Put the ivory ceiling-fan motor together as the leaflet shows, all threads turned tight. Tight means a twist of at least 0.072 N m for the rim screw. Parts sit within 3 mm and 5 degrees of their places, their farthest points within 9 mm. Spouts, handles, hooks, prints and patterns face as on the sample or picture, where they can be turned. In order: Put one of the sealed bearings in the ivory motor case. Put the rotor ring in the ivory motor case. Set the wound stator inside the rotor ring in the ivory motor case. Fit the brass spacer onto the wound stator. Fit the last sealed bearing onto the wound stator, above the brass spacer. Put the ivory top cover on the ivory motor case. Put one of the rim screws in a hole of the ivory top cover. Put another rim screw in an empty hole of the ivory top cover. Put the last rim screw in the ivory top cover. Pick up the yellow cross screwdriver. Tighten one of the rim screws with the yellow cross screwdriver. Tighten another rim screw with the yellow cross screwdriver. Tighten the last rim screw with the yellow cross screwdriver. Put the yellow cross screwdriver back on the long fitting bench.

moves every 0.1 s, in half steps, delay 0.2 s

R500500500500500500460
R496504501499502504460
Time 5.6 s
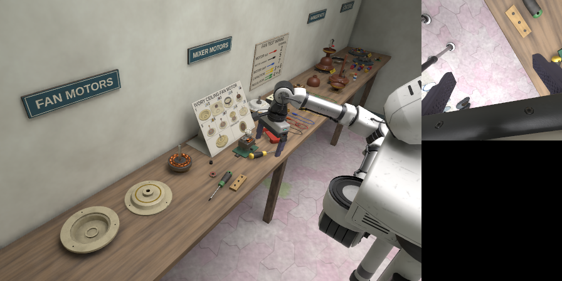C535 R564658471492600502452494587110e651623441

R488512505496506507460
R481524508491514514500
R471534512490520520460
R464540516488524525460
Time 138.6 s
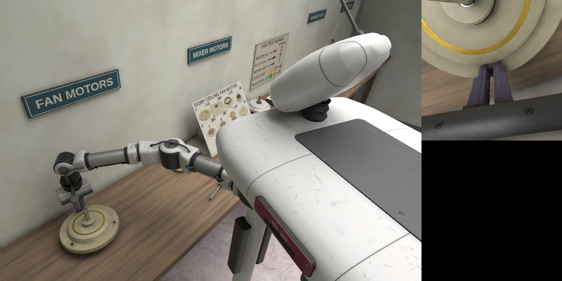C535 R386716434500600500423500437008e476651444

hold
hold
R500496500500500500510
R500496500500500500507
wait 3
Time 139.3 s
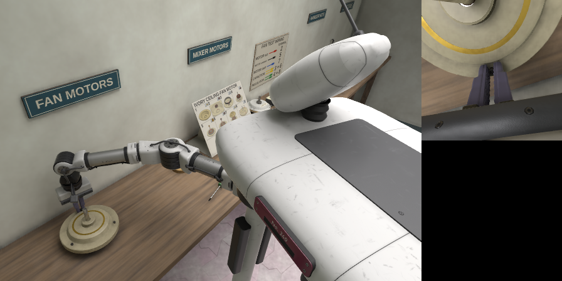C535 R386716434500600500423500437008e476651444

hold
R500490500
R502470501500502500500
R510456501498508499533
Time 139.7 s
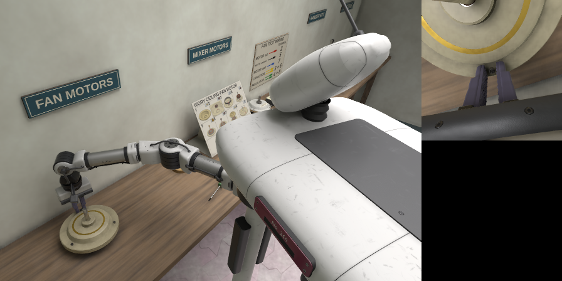C535 R386715434500600500423500437015e476651444

R526456504493520496500
R538466506490530493500
R546474508486536491500
R547478511486538491500
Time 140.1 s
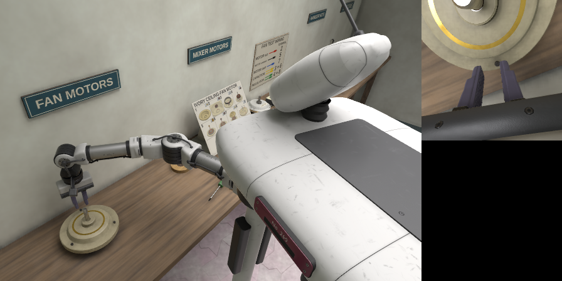C535 R391707435502600496416500446039e479647449

R548482513483538493500
R546486513483538495500
R548492515483538495500
R550496516483536495500
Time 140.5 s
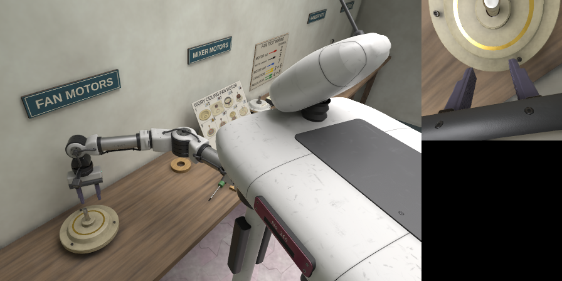C535 R400703437504599485404499470048e487647458

R549498518482536496500
R548502520482536498500
R546502521484538499500
R546504521484538499500
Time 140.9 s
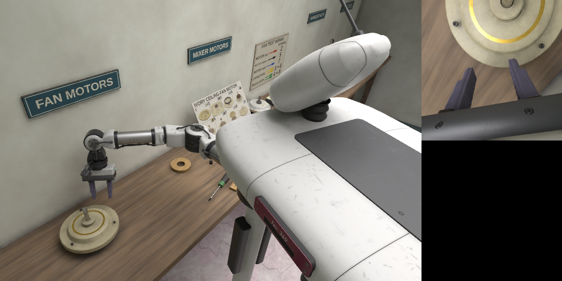C535 R410703441501596472400499496048e499650468

R547504523483538501500
R547506525482536503500
R547506525484536503500
R545504525486538504500
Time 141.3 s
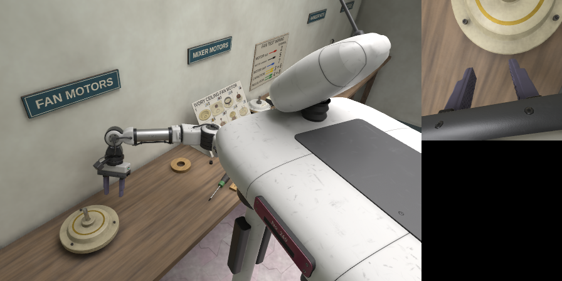C535 R419704445491592462403500522048e514655477

R544504527486538504500
R541502528486538506500
R541502528487538506500
R543500529489538507500e589530511
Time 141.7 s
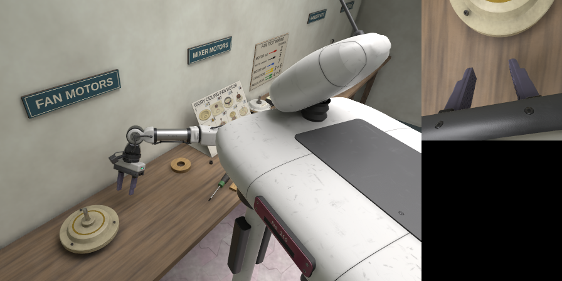C535 R428705451477588458412500547048e531660482

R543500529489538507500
R543500530491540508500
R542500532491540508500
R542500532493540508500
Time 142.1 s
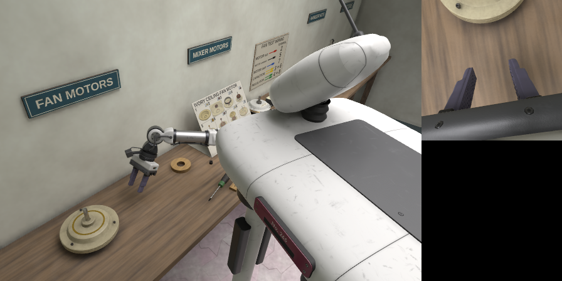C535 R437705457461583460428500569048e549665484

R542500534494538506500
R542500534496538507500
R543500535496540507500
R543500535495540509500
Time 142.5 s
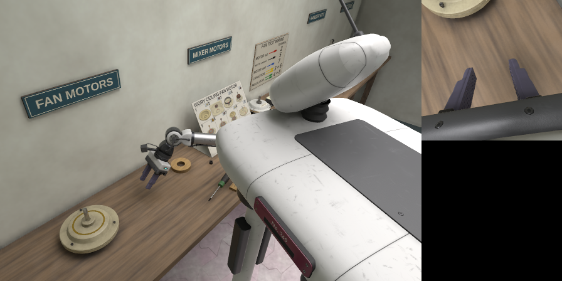C535 R445705463447579469449500586048e566668482

R543500535496540507500
R543500537498540508500
R545500537499540508500
R547500538500540506500
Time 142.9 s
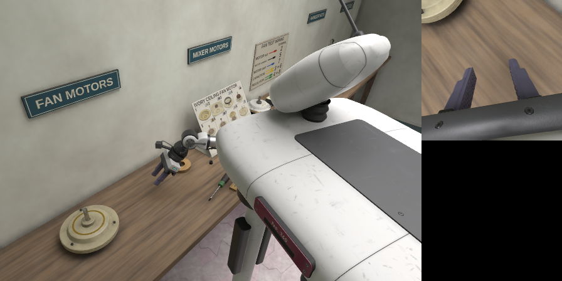C535 R454705471436575484476500597048e582670478

R547500536498540506500e559520466
R547500538500540506500
R549502539500540506500
R549502539500540506500
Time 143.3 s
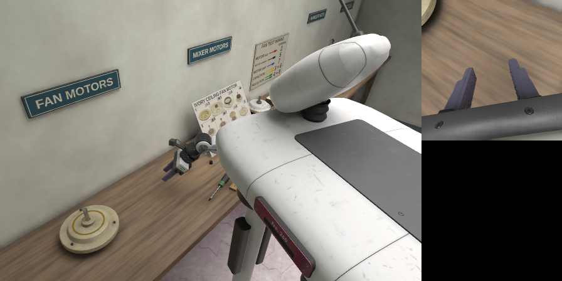C535 R464705478430572502504500600048e594674471

R549502539500540506500
R549502539503540505500
R550502539503542503500
R552502540503542505500
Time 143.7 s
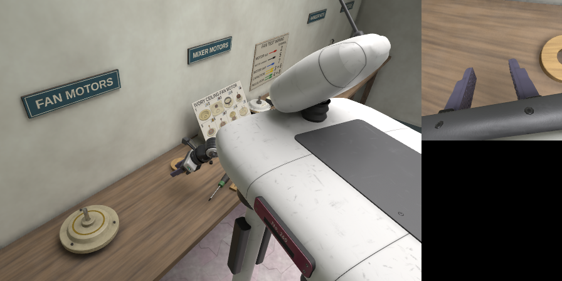C535 R474705486431569522531500595048e603679463

R552502540503540505500
R552502540503540503500
R553502538503540503500
R553504538503542503500
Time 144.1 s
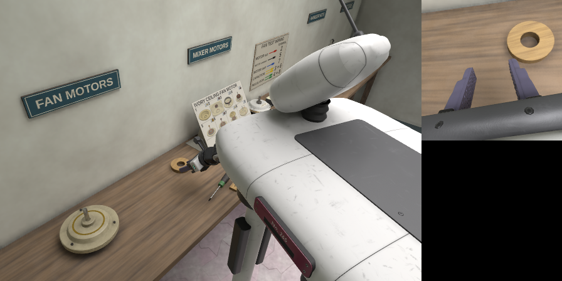C535 R485705494438566542557500582048e608686455

R555504538503542503500
R555504538503542503500
R555504538503540503500
R556504537504540501500
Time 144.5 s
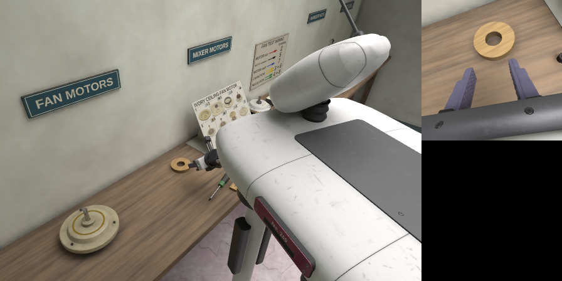C535 R496706501451563560578500563048e610693448

R556502537506540502500
R554502534506540502500e494518487
R551504531504538501500e514458521
R549504530502536501500e533378561
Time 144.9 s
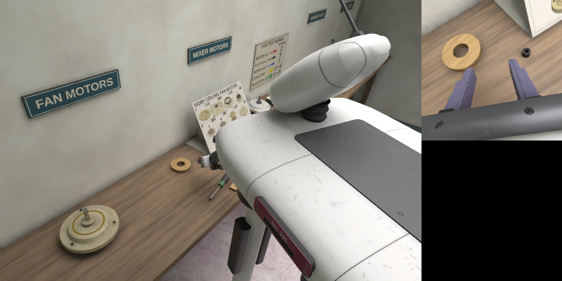C535 R507707508469561573592500539048e609698444

R553502532504536499500e530338577
R557500533504540499500e510360566
R557500533504542501500e494406546
R557500533504542501500e488448530
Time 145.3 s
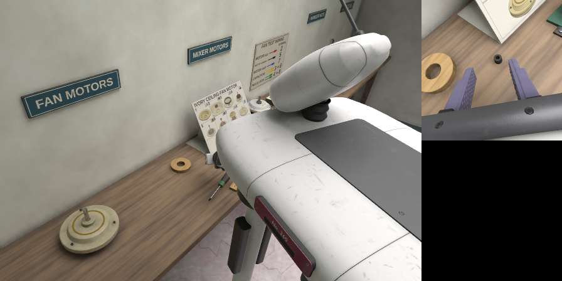C535 R518707514489558581599500514048e614673456

R557500531504540499500e487472521
R559500531504540499500e485474520
R557498531505542497500e480456529
R558498529507542498500e477440533
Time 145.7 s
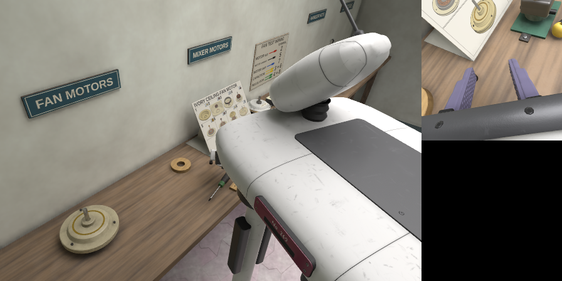C535 R529707521512556582599500486048e611664461

R558498529507540498500e471440531
R558500529505540497500e470444528
R558500529503542497500e466444529
R557504526505542497500
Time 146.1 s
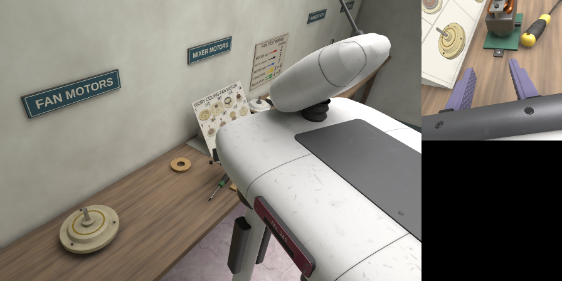C535 R541707527535552578591500458048e606653467

R557506526506540495500
R557512525504540495500
R557514526504540495500
R555520524503540497500
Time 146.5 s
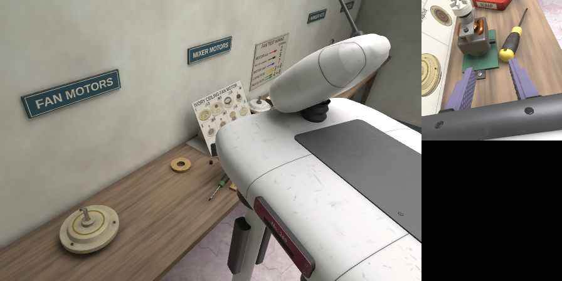C535 R553708532558548566576500434048e602651471

R553524525503538497500
R548526522504536495500
R537520516504528495500
R524516510501518498500
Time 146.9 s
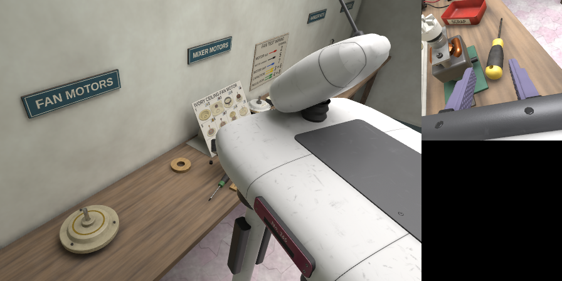C535 R564712537575545549555500417048e598657473

R513508506500508500500
hold
hold
hold
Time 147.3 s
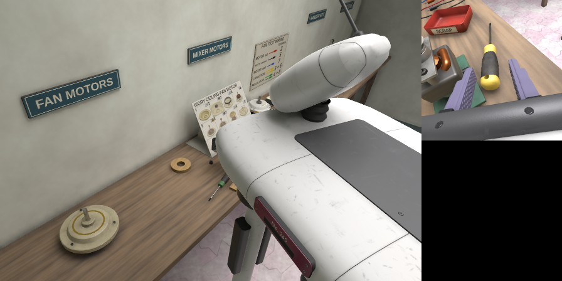C535 R567714538579544543548500412048e596659473

hold
Re445370533
R499498502
Re445370533
hold
Re445370533
Re445370533
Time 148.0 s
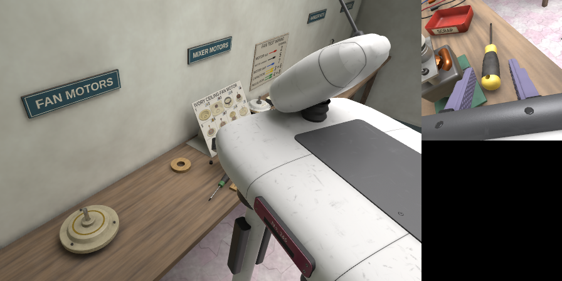C535 R567714539579544543548500412048e596659473

Re445370533
Re445370533
Re445370533
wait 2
R502502501500500500493
R508512507504500501500e499490502
R516524516507500504500e499486502
R525534521509500505500e499484502
R526536523511500506500e499482502
R520534517e497486503
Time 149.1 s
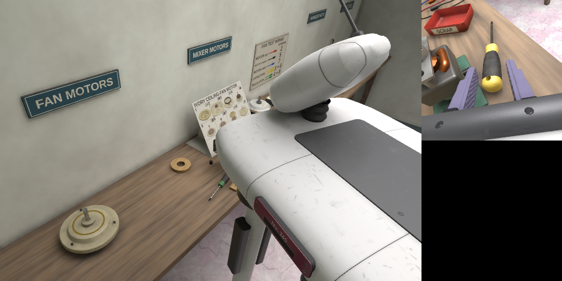C535 R570718541578544545548504412041e596657474

R511528512503500503500e492492506
R508524507e489494507
R506520506e492494504
R503514503e495498503
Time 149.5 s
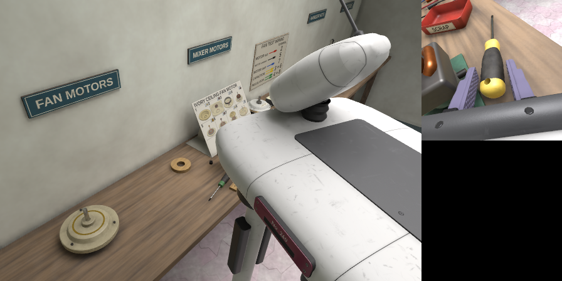C535 R573724544577544546548508413041e594655475

Re497500501
hold
R500498500500500500494
hold
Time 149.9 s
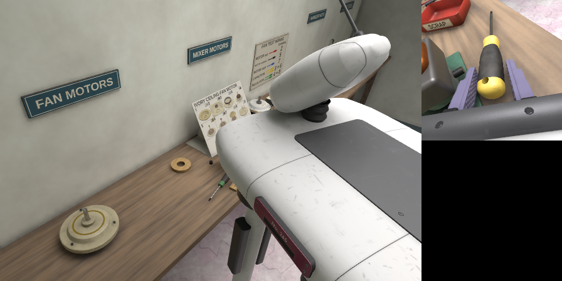C535 R573726545577544546548508413041e594655475

hold
hold
R500500500500500500494
R500500500500500500494
hold
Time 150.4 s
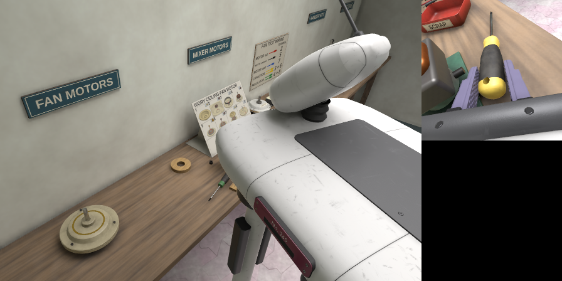C535 R573726544577544546548508413035e594655475

R500500500500500500494
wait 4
R501502498
hold
hold
R504486495e502476501
R502470488
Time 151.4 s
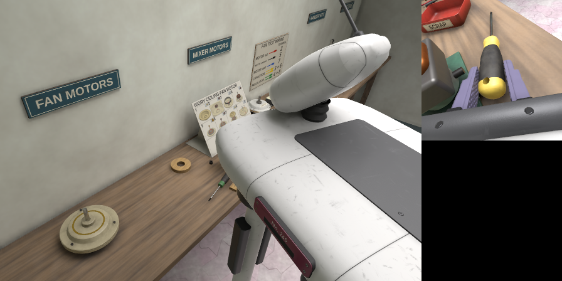C535 R573726544577544547548508413034e594655475

R487456475498498506500
R467454458493494510500
R445452443489488515500
R427454433485486520500e506442494
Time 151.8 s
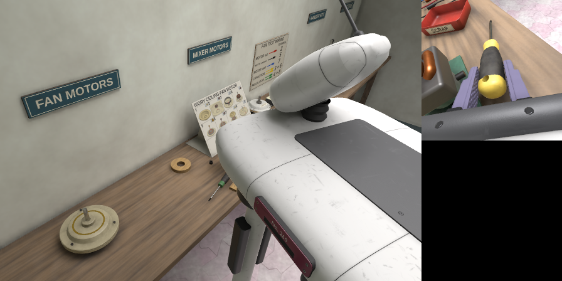C535 R571719539574548547549508413034e597648474

R416456429483486522500e494424498
R411456432483486522500e485434501
R408456433483486520500e482456503
R409456435484488518500e475450505
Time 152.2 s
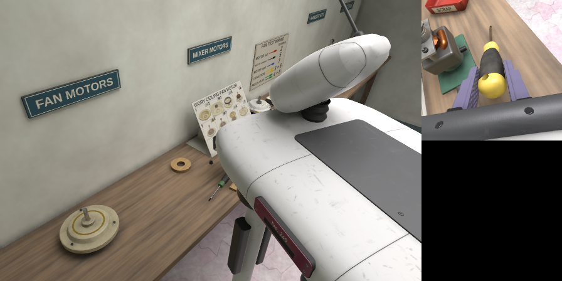C535 R555710526561563548557507418034e597636473

R406456439484488518500e468454507
R404454438484490518500e468468509
R404454438482490517500
R406452439482492517500
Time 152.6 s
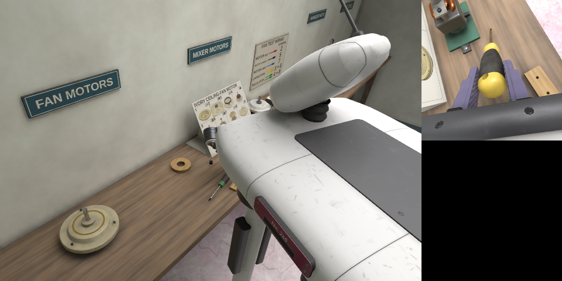C535 R536701513549575544563505422034e592628474

R407454437481492519500e460464508
R406456432479492521500e458462508
R405460430476492522500
R405468430473492525500
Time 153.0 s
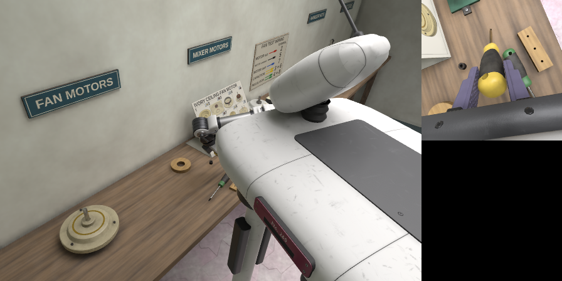C535 R517692500536586536567504425034e585623476

R412474434473494527500
R419476437470496528500
R426478441470496528500
R432480445470496528500
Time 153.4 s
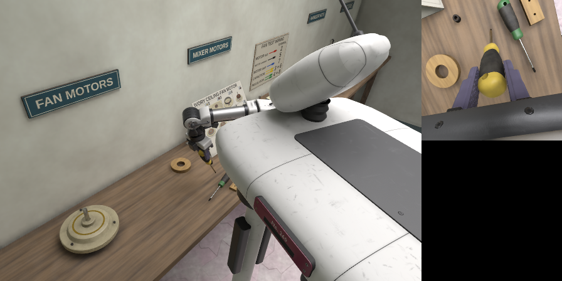C535 R500686487518596520569502428034e579625479

R436484450470498528500
R440486451470498528500
R443492455470498528500
R444496457470496528500e497564510
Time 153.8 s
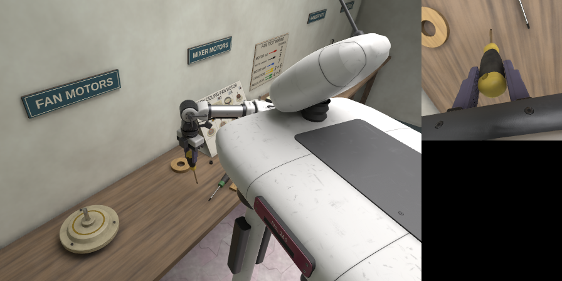C535 R487683476498600499571501429034e578633481

R448504458470498528500e496566507
R451512461471498526500e494564505
R463518471477498520500
R475522479485498514500
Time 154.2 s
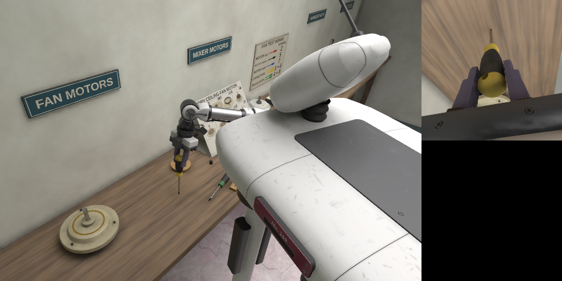C535 R476684468479596479572500430034e577645482

R487522489
R497522495497500503500
R503518503
R508516509501500498500
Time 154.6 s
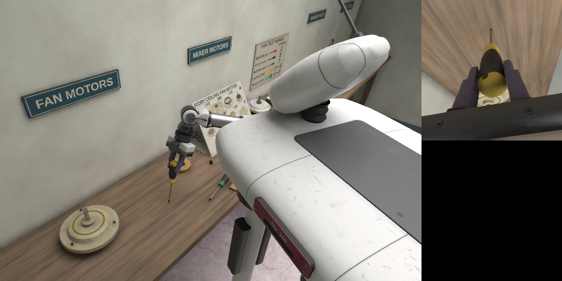C535 R473688465474592472572500431034e577651482

R515510518509500492500
R522512524515500486500
R519510521521500481500
R511504512523500480500
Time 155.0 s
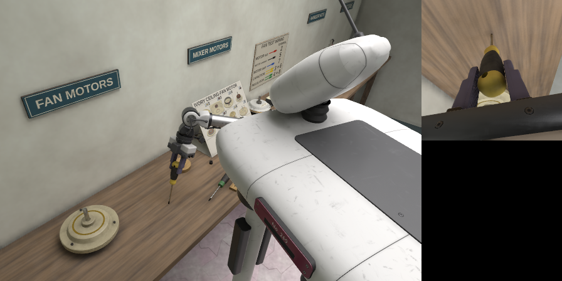C535 R476691468477594476572500431034e578650482

R505502504521500481500e470466507
R503500503515500486500
hold
R502502501503500497500
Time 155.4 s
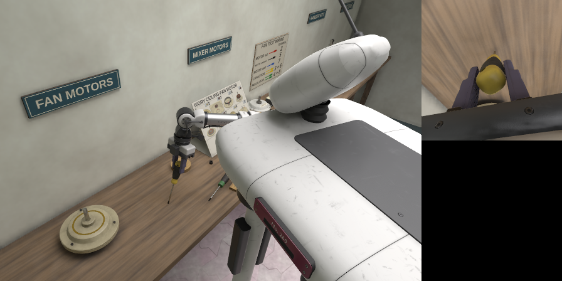C535 R477691470489599488572500431034e573643483

R500502500
R500502500501500498504
hold
hold
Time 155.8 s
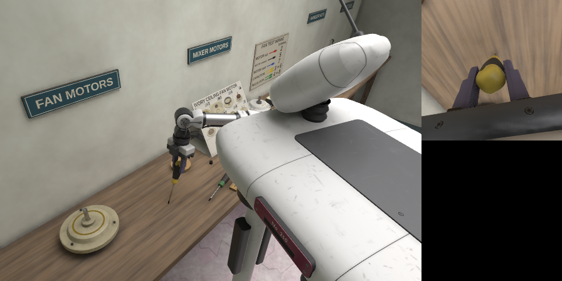C535 R477691470490599490572500431034e572642483

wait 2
R495490496503496497500
R492480491508492494500
R482474484514486488500
R478478476520482483500
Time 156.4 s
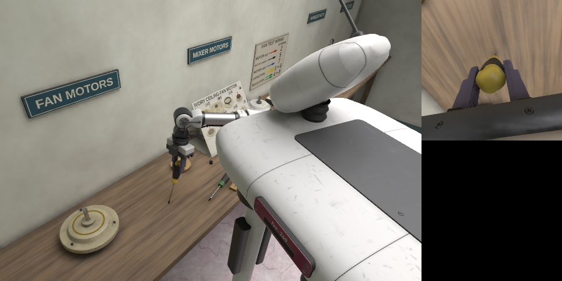C535 R476690469492599492574500433034e570640484

R471482472523476482500
R470484469524472485500
R469484467523470486500
R465486464520468490500
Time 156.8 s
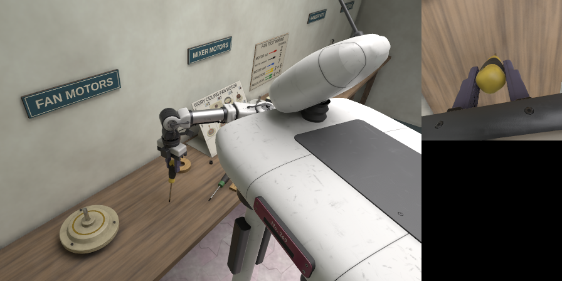C535 R471686464504600506584500445034e556630484

R465496464515468492500
R469506467510472495500
R479516479507482498500
R491522489503490499500
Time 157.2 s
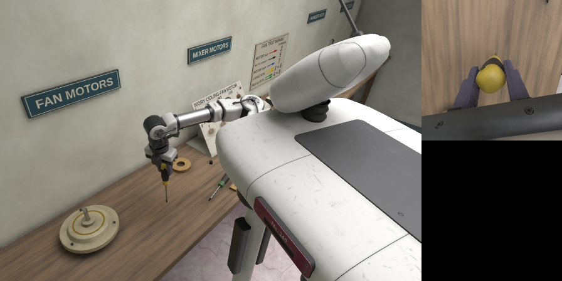C535 R464685457508598520593500464034e542625482

R499524496
R499522496
R493516483497500503500
R489518469492500504500
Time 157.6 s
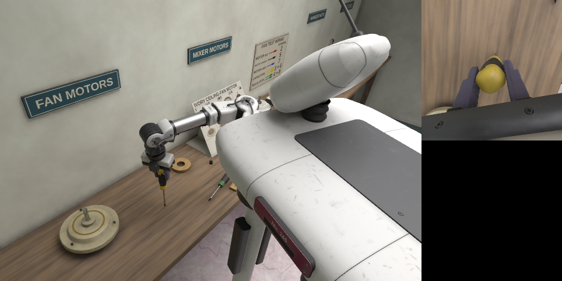C535 R463688455508597522595500468034e540626482

R490520472486500504500
R493518483486502506500
R497518495488502505500
R498516499
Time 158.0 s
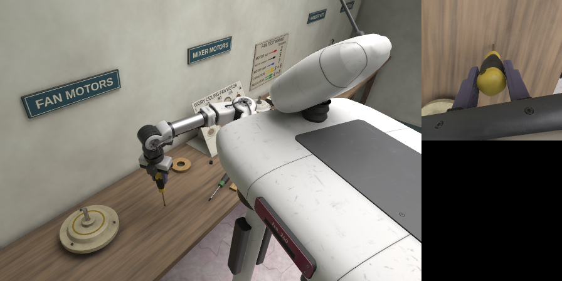C535 R461689450506599515595500468034e538628482

hold
hold
R499498502499500502490
R496478501499498502500
R477454486502490501500
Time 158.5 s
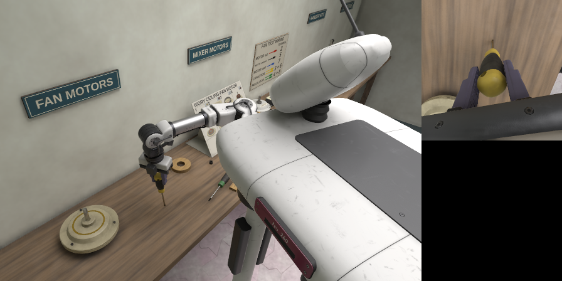C535 R461689449505599513595500468034e539629483

R457438470504478499500
R437438455504468499500e428472477
R425444451502462501500e424484476
R422458448497460503500
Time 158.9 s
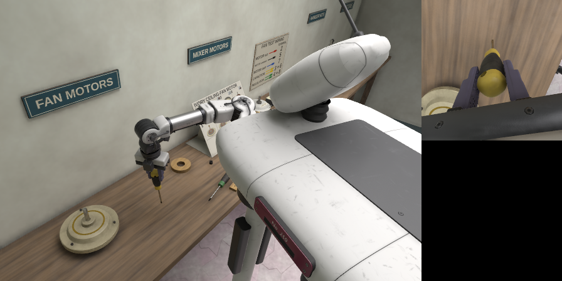C535 R456680446503599515598500478033e531624480

R425470447493460502500
R427480447489462501500
R428484450485462500500
R431492453483466501500
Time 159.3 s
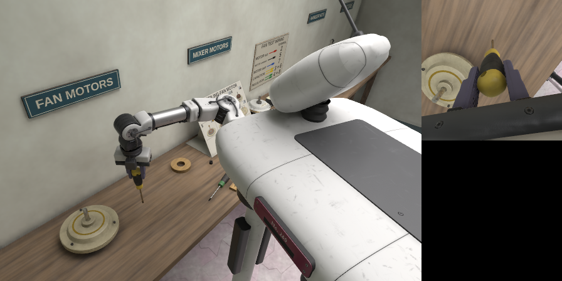C535 R440672435499599513600501505033e516623474

R438498457484468499500
R453502468488476498500
R469504480490476499500
R484504491494446500500
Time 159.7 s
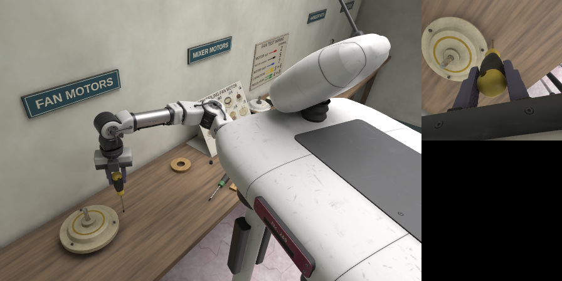C535 R427671426498600501596502529033e505627469

R495502496498408499500
R500500500502386501500e492522499
R500500500501382503500e496506499
R500500500501382503500e501492498
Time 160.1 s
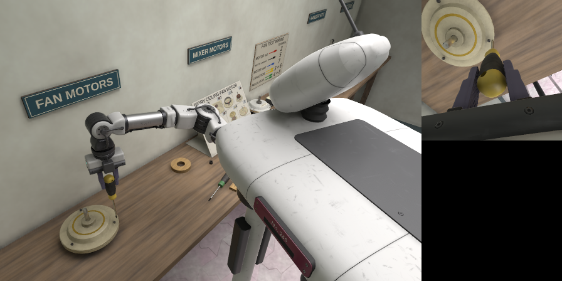C535 R424672424499600497574503568033e502631469

R502498501500382500500
R502498501500382500500
R500500500500382500500e499490497
R500500500499382502500
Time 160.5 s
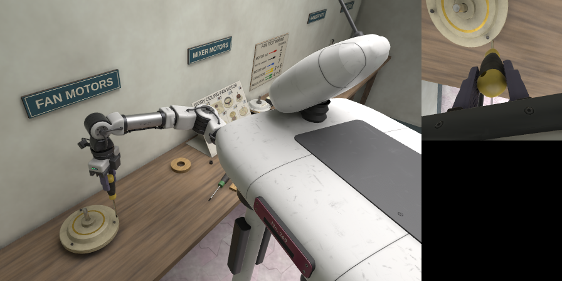C535 R424672424500600498501502600033e501631468

R500498500501382503500
R502500501499382502500
R499498502500380500500e501486496
R500498500500380500500
